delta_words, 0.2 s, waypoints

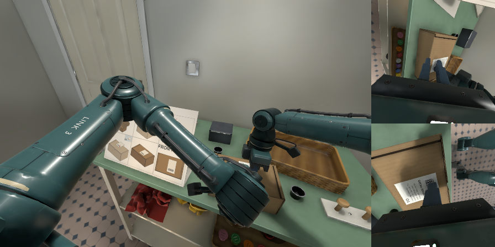R 220 406 329, -5 99 -14, -30 -15 -94, 0. L 128 363 269, 21 74 65, 23 -68 70, 15. Base. Camera 509, 0 51 86, 100 0 0

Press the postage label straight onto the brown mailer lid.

R down 9 tipaway 0 open 1 L tipaway 0 B500500500
